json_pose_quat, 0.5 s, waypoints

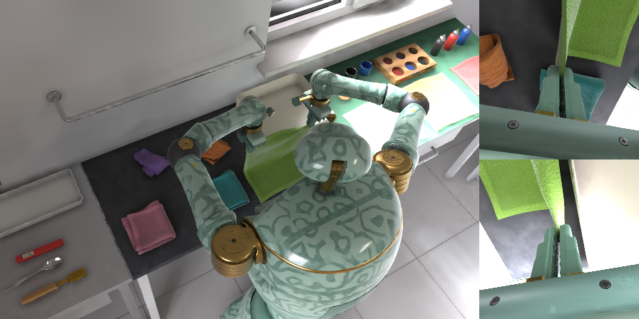R 459 -317 148, -1 3 -100, 100 -1 -1, 5. L 460 -61 151, -1 -5 -100, -100 2 1, 3. Base. Camera -288 493 1451, 46 -32 -83, -49 -87 6
{"right": {"position": [0.459, -0.317, 0.148], "rotation": [0.014, -0.712, -0.702, -0.008], "gripper": 0.005}, "left": {"position": [0.460, -0.061, 0.151], "rotation": [0.019, 0.702, -0.712, 0.014], "gripper": 0.003}, "base": [0.000, 0.000, 0.000]}

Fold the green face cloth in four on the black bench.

{"right": {"position": [0.464, -0.317, 0.145], "rotation": [0.012, -0.712, -0.702, -0.010], "gripper": 0.007}, "left": {"position": [0.465, -0.061, 0.147], "rotation": [0.019, 0.701, -0.713, 0.015], "gripper": 0.000}}
